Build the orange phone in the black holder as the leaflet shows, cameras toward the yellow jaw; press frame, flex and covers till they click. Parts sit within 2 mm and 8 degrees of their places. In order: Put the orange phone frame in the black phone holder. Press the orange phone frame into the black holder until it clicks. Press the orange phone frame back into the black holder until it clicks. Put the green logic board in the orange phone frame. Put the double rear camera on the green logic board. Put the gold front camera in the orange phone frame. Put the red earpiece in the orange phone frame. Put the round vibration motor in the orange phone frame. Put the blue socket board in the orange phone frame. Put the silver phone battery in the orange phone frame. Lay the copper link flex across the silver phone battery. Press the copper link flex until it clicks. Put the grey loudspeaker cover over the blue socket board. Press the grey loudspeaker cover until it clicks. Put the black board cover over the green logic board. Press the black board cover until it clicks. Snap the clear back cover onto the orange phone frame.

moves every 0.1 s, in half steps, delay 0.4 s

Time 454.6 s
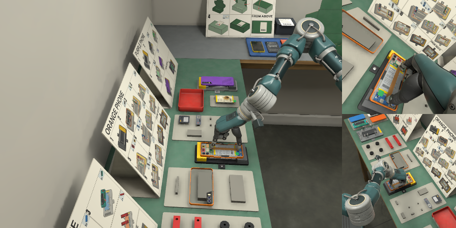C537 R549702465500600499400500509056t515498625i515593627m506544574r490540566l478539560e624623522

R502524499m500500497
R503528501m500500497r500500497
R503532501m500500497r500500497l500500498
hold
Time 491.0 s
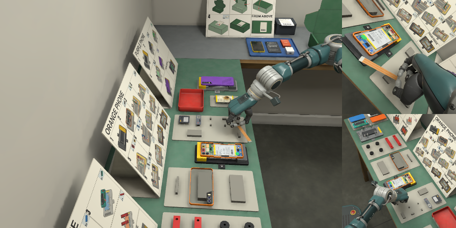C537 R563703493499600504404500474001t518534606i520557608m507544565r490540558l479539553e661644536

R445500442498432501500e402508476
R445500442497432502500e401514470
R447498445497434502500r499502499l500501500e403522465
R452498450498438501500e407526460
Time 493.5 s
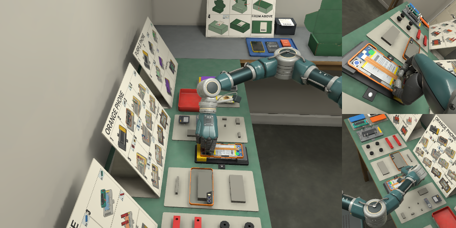C537 R535707466498600498493498400002t518534607i519557608m507545563r490543556l478542551e610649520

Rt500500499m500498507r500499504l500499503
R502496499m500500506r500497504l501498506
R502490499m500500505r500498504
R502478499m500500502
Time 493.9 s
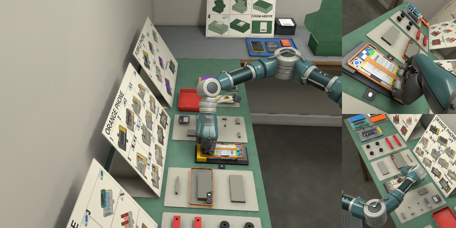C537 R535707466498600498493498400005t518532607i518560608m507545564r490543556l478542551e610649520

R502464496m499500502
R502464496r500500502l500500501
R501478497
Rr500501502
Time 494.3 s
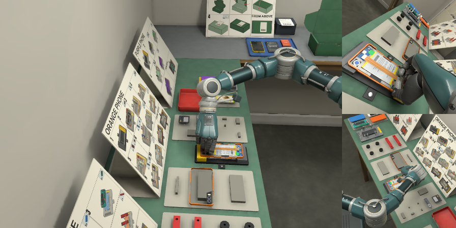C537 R535706466498600498493498400006t518532606i518562608m507543572r490540562l478539557e610649521

Rl501500501
hold
hold
Rt500497505i499504506
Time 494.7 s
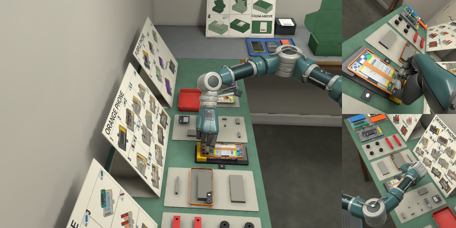C537 R535700466497600498493498400006t518532606i518562608m506543574r490539565l478539559e610647521

Rt500486514i497518515
Rt501469518i496534516
Rt499465512i498534509
Rt499471504i501526501
Rt497483499
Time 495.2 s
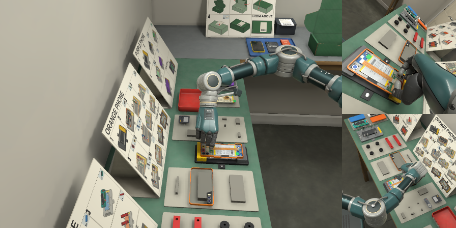C537 R535700466498600498493498400008t518530609i517564612m506543574r490540566l479539560e610647521

Ri501505499
hold
hold
R505500497500514500500t500507501i500497501e511494507
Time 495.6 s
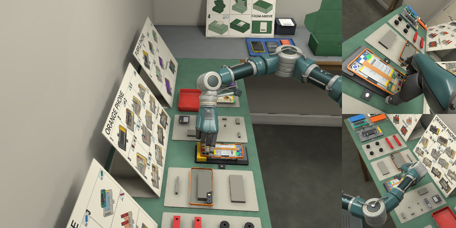C537 R535700466498600498493498400066t517493624i515604624m506543574r490540566l479539560e610647521

R511500496500530500500t500509501i500496501
R518500499502552499500
R522500498501566497500i499494501e554474529
R524500497499576498500t499502501r500500499l500500499e559458525
R523500496500580500500t499500500r500500499l500501500
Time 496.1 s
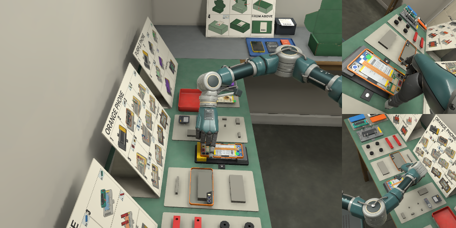C537 R535700465498600498490498400070t515489623i515605624m506543574r490540566l479539560e611647521

R522498494500576500500i500498500r501500500l500501500
R520498495499570498500r500500501l500500501
R520500495499568498500
R519500496501568497500l500499500e510476497
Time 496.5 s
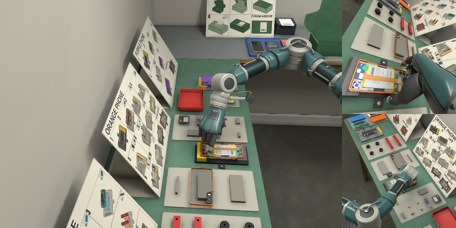C537 R539701466498600499451498413059t515497624i515598625m506543574r490540566l479539560e621641526

R520498495502566499500e505508504
R518500499502568499500e496520505
R518500499500566500500e488504495
R513500495500552500500
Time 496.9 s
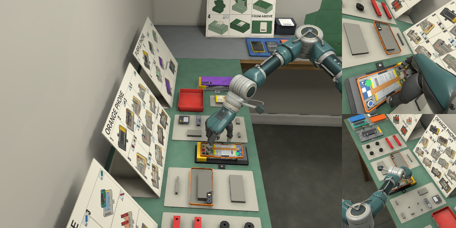C537 R544701465499600499415498447058t515497624i515596625m506543574r490540566l479539560e628630527

R510498494503536501500
R505498497502520499500
hold
R502500499
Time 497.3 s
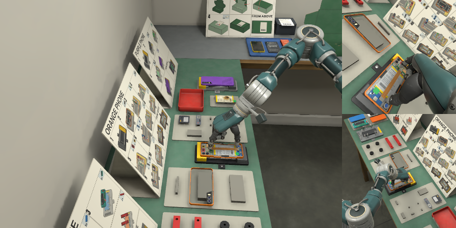C537 R548701465500600499401500490058t515497624i515596625m506543574r490540566l479539560e627631527

hold
hold
hold
R501506497
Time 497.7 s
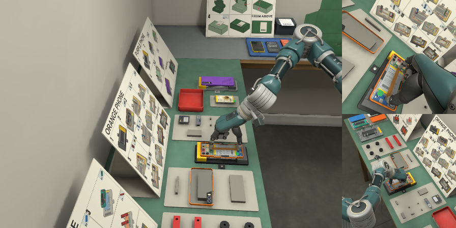C537 R549701465500600499400500507058t515497624i515596625m506543574r490540566l479539560e625630525

R501510497
R501510497
R501504497500502500500
R501506497
R502510499
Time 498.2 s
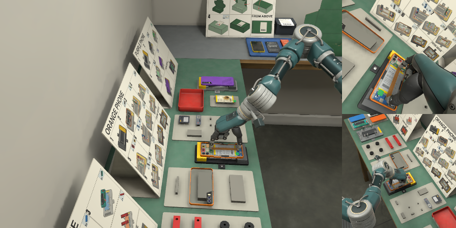C537 R549702465500600499400500507058t515497624i515596625m506543574r490540566l479539560e625630525

R502514499
R503518498t501501501i501500500
R503520498
R503524498
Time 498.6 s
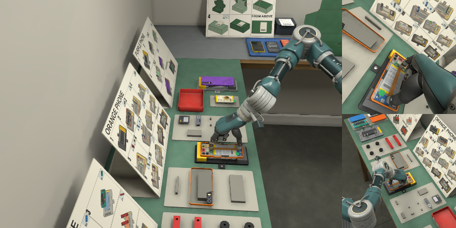C537 R549703465500600499400500508058t514497624i515596625m506543574r490540566l479539560e624631525

Rt502502500
hold
R503516498t502503500
R503510498
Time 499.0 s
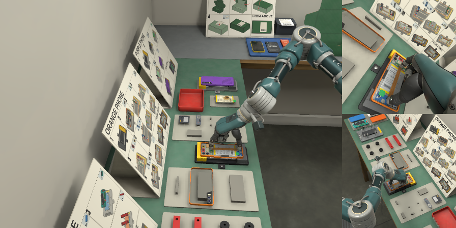C537 R549703465499600499400499508059t514496624i515596625m506543574r490540566l479539560e624631526

R502504499
R502498499t503503501i502500501
R503490498
R503484498
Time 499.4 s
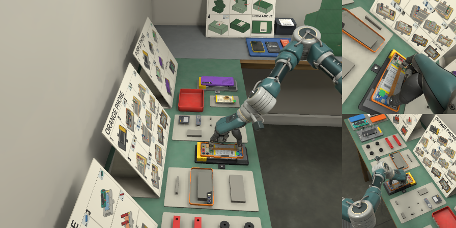C537 R549703465499600499400500508059t514496624i514597625m506543574r490540566l479539560e624632526

R502486496t499500500
Rt498498500i499500500
hold
hold
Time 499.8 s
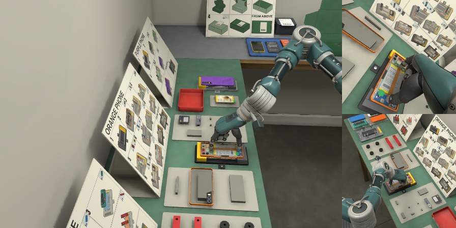C537 R549702465500600499400500508056t517499625i516597626m506543574r490540566l479539560e624631526

hold
R496492509t500504500i500496500
R493486523t500510500i500491500e517492506
R487486538t500510499i500491499
R485494549t500509499i500491499
R481500555t500510500i500490500
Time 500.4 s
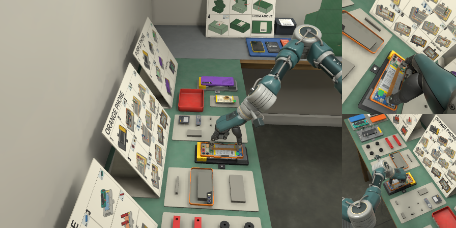C537 R549701465500600499400500508058t515497625i515597626m506543574r490540566l479539560e625630526

R479500559t500512500i500488500
R480500561t500511500i500488500
R480498561t500509500i500488500
R480500561t500508500i500489500e518506508
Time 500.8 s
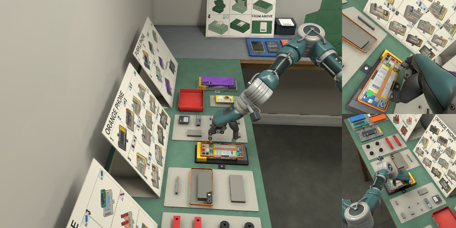C537 R546699472500600499400500508042t515508624i515586625m506543574r490540566l479539560e628630527

R480498561501500502500t500508500i500495500e515504505
R480498561t500501500i499497500
R480498561t500503499i500494499r500500499l500500499
R480500561t500501500i500497500l501500500
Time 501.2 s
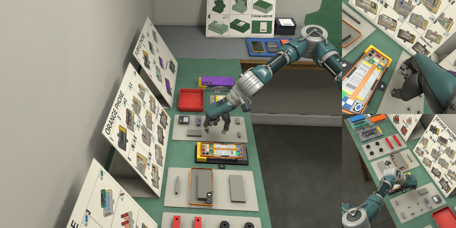C537 R542699484500600499400500508023t515520624i516573625m506543574r490540567l479539560e633632530

R480500561
R480498561t500506499i500494498m500500499r500500499l500501499
R479498559t500503500i499500500m500500501r500500501l500501500
R481498555t500504499i500496499m501500500r500501500e493506500
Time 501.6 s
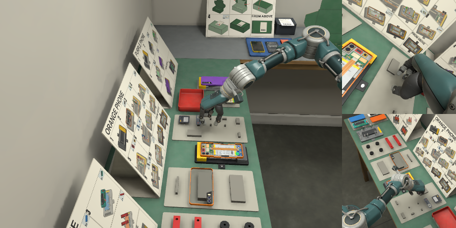C537 R537699497500600499400500508015t515525624i515566626m506543574r490540566l478539560e635634531

R485500549t500499501i500504501m500500501r500500501l500500501e493506500
R489506537e493506500
R494516525
R497514511i499501500
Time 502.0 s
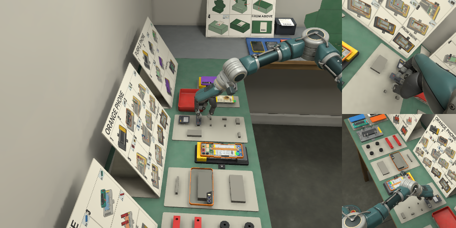C537 R532699509499600499400499508007t515530624i516561624m506543573r490540565l479539559e636636531

hold
hold
hold
R501498497
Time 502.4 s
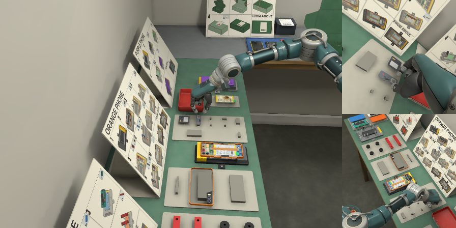C537 R529700518499600500400499508010t515529625i516564625m506543574r490540566l478539560e634637531

R500500496
R497510483
R494522471
R494528474
R497524488
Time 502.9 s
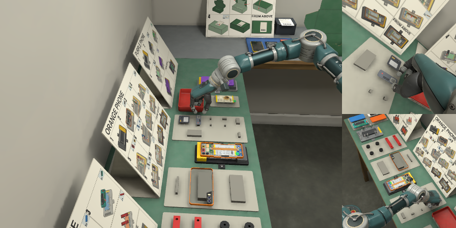C537 R529701518499600500400499508010t515529625i515564625m506543574r490540566l478539560e634637531

R501514497
hold
hold
hold
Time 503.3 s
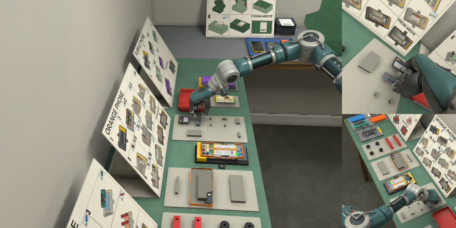C537 R528705514499600500400499508010t515529625i515564625m506543574r490540566l478539560e632638531

Rt500506500i501496501
hold
Rt500506500i501495500
Rt500504499i500495498
Rt501508497i501491497m500500498r500500498l501500498
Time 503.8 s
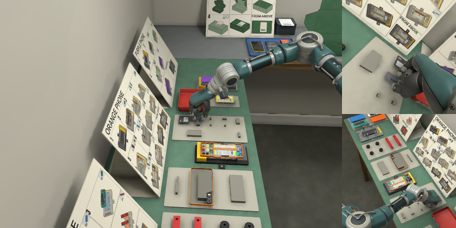C537 R528707514499600500400499508010t515529625i515564625m506543574r490540566l478539560e632639531

Ri501492497m500500497r500500497
Rt500509498i501492498l501500497
Rt500506498i501494498m500500497r500500497
Rt500507498i501493498m500500497r500500497l500500498
Rt500508497i501492497m500500497r500500497l500500498
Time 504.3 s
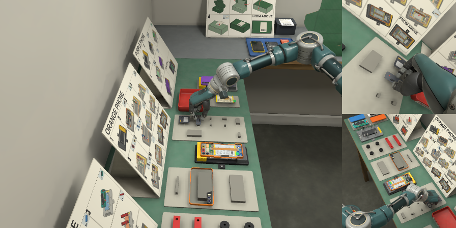C537 R528706514499600500400499508001t515535624i516559625m506543573r490540566l479539559e632639531

Rt500509497i501491497m500500497r500500497l500500498
Rt501511497i502490497m500500497l500501498
R503492498t501509497i502491497m500500497r500501497l500501498
R503480494t500508497i501492497m500500497l500501498
R512460477t500507498i500493498m500500497r500501498l500501498
R525452455498500501500t500506498i500494498r500501498l500501498e522476501
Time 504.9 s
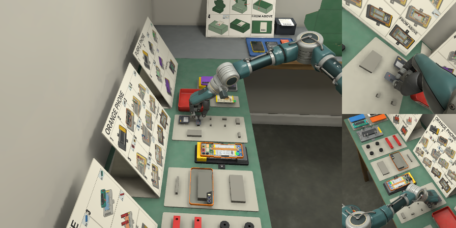C537 R528706514499600500400499508000t515537624i516556625m506544569r490540561l479540555e632639531

R545464427496500500500m500501498
R559484407i501495498r499501499
R566496391495500499500t501505498r499502499
R568500388495498499500
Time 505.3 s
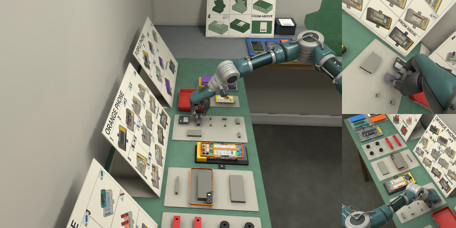C537 R529703513499600500400499508000t515537624i516556625m506544565r490541558l478541553e633637531

R571500384495498499500r500501500e510492501
R572500386496498500500t501505499m500500501e503486498
R566500391496500500500
R558502405495500499500l501500501
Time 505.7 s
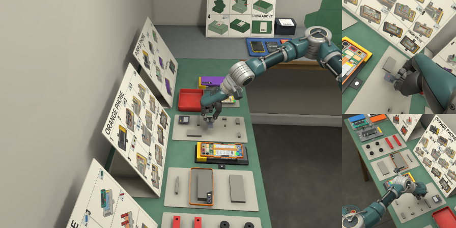C537 R539698496499600497400499508000t515537624i516556625m506545563r490542556l478542551e638634532

R544510425495500499500
R532518448
R516514472
hold
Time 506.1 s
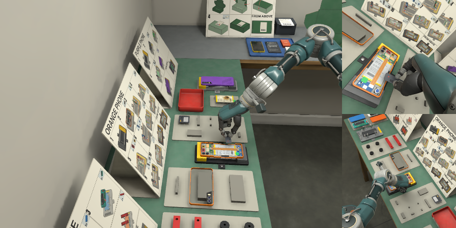C537 R554698474499600494400499507000t515536624i516556625m506545564r490543556l478542551e639632531

R502500496
hold
hold
hold
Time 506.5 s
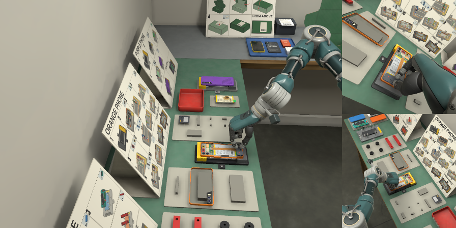C537 R561701463499600491400500507000t515536624i516556625m506545564r490543557l479542552e635633530

hold
R498500497
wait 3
Ri501496499r500500501
Rt501503499i500498499m500500502r500499502l500499501
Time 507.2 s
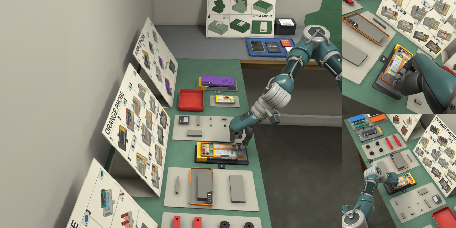C537 R561701463500600491400500507000t515536624i516556625m506545564r490543557l479542552e635633530

Rt500499500i499502500m500498504r500500504l500498503
Rt500497500i499504500m500499508r500499504l501498506
R502498499t500496501i499505501m500500505r500498507l500499505
R503492510m500500503
R504486519i500501500m500500502l500500502
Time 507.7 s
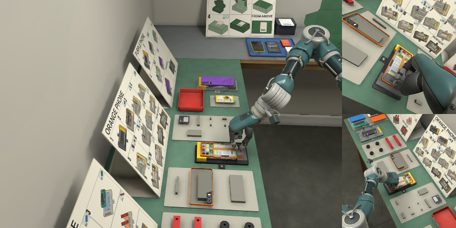C537 R561701463500600491400500507000t515537624i517556625m506545564r490542558l479541552e635633530

R502486515m500500502
Rm500500502r500500501
Rm500500502l500500501
R501500497
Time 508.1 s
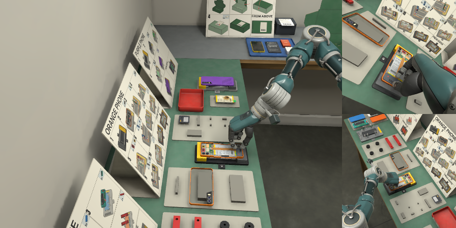C537 R561701464500600491400500507004t515533624i516561625m506544571r490540565l478539558e636633531

hold
hold
R500502496503502501500t500504500i500499501
R498504492506502499500t500506500i500497501
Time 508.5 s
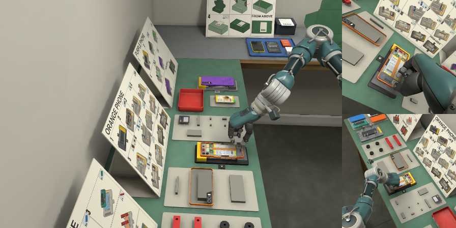C537 R561699466500600491400500507004t515533625i516560625m506543573r490540566l479539559e638633531

R496506486509504499500t500506499i500496500
R495506484511504498500t500506500i501493500e466484485
R496506486510504501500t500505500i501493500e470484485
R498504489507504500500t500504500i501494499e480490489
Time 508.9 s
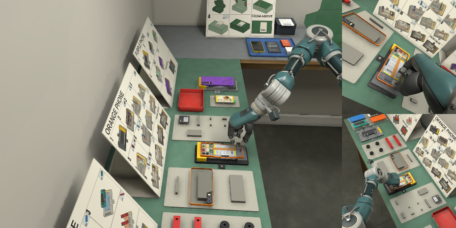C537 R561699466499600492400500508003t515534625i516560626m506543574r490540566l478539560e638633531

R501504495504502500500t500505498i501494498r500500499
R501504497t500508497i501491497m500500497r500500497l501500498
R501504497500496500500t500504499i500499500
R501504497500494500500m500500499r500500499
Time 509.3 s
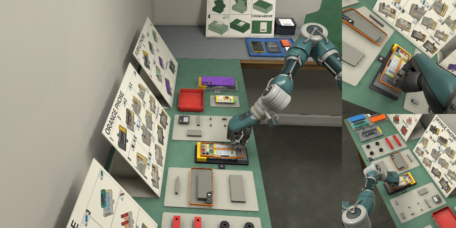C537 R560701464500600498401500510000t515541625i516554626m506543574r490540566l478539560e631630528

R501506497m500500501r500500501l500500501
R501510497t501509498i501494498m500500501r500501500l500500499
R502516499t501509497i501492497m500500497r500501498l500501498
R502520499i501493497r500500497
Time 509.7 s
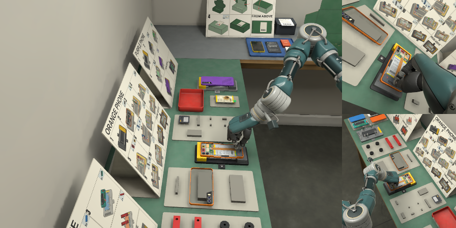C537 R560702463500600499400500509000t514540625i517551625m506543571r490540564l479539558e630630528

R500524500m500500497r500500497l500500498
R500524500t502509497i502493498m500500497r500500497l500500498
R498526501m500500497l500501498
R498524501t502508497m500500497r500501498l501501498
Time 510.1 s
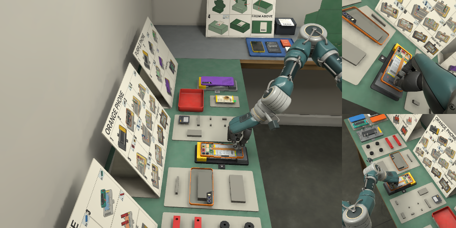C537 R560702463500600499400500508000t514541625i517551626m506543571r490541563l479540557e630630528

R498516501t502507497i501493497m500501498r500501498l500501498
R498508501t502507498i500495498
R498496501t502508497i500494497
R500488500m500500499r499501499
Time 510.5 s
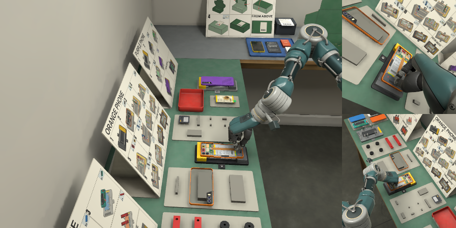C537 R560702463500600499400500508000t513541624i518551626m506543567r490541560l478541554e630631528

R501486497t501504498i501497499
R502490496i501497499m500500501r500500501l501499501
Rm500500502
Rr500499502l501499502
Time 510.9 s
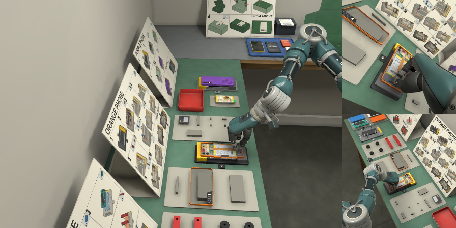C537 R560702463501600499400501508000t514541624i517552625m506544566r490541558l478541553e630631528

Rm500500502
R495496508t500501500i500499500r500500501
R480492526t500490501i499511502m500499504r500500502l500500502e515498505
R461490548t500478501i498522501m500500505r500500504e517500506
R444494570t501475500i498525500m500500506e519506509
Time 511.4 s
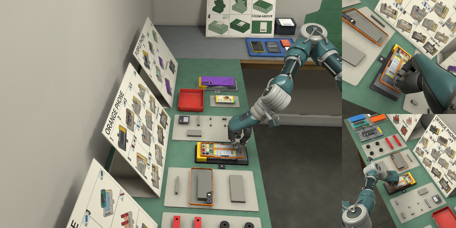C537 R560700463500600499400500508000t514541623i518552625m506544567r490541559l479540554e630630528

R431498587i498517499m500500504r500500503l500500502e515512510
R425500598t501492500r500500502e506512506
R422498600501498502500t500498500i499501499l500500502e497510502
R422498600r500499501
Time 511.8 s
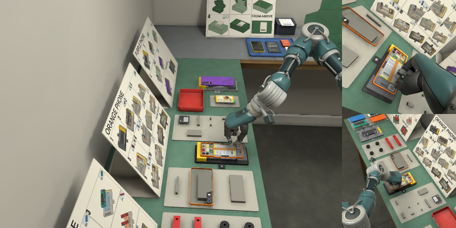C537 R556699468500600500400500508004t514533624i517561627m506544570r490541562l479540556e632630529

R422498600t500501500r500499501
R422500600l501499501
R426500595
R431498587t500501500i500499500e457516486
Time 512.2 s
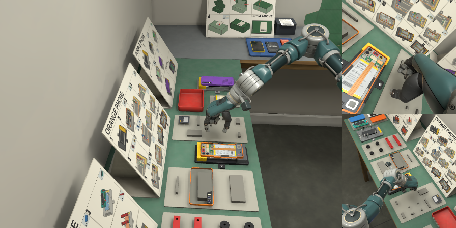C537 R541699487500600499400500508030t515516624i515578626m506544574r490541565l478540558e633632530

R444502570e459516485
R459512552
R478516529
R491508512
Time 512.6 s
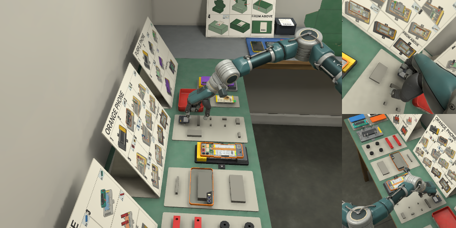C537 R524699507500600500400500508029t515516624i515577625m506544574r490540566l479539559e627635528

hold
hold
hold
R496510481
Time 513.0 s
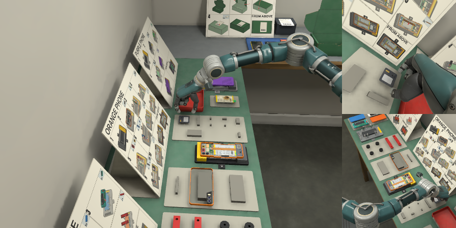C537 R515701519500600500400500508028t515517624i515576625m506544574r490540566l479539559e621638526

R493522469
R494528471
R500522488
R502512496
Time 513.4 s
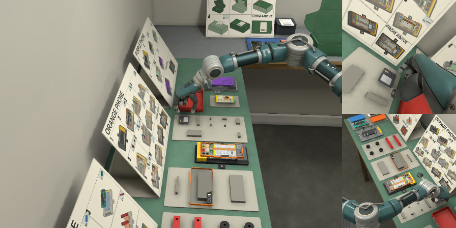C537 R514701520499600500400499508028t515517624i515576625m506544574r490540566l479539559e620639526

hold
R501500497
hold
hold
